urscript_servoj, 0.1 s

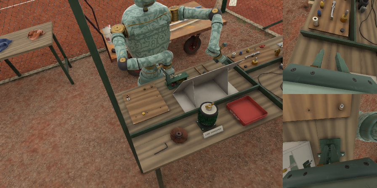R joints 85 19 -85 97 -139 112 125, 456 -38 69, 0 0 -100, -99 -10 0, 8. L joints 105 45 -120 91 -151 113 98, 525 417 75, 4 63 -77, 100 -7 0, 37. Torso joints 320. Base. Camera 1354 -483 1025, -66 16 -73, 39 91 -15
servoj([1.4779, 0.3248, -1.4908, 1.6903, -2.4227, 1.9539, 2.1855]) # right
rq_move(237) # right
servoj([1.8272, 0.7864, -2.0936, 1.5892, -2.6398, 1.9691, 1.7170]) # left
rq_move(168) # left
set_torso([0.320])
set_base([0.000, 0.000, 0.0000])

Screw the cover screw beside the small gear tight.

servoj([1.4455, 0.3212, -1.4478, 1.6858, -2.4771, 2.0050, 2.4433]) # right
rq_move(202) # right
set_base([0.000, 0.000, -0.0002])
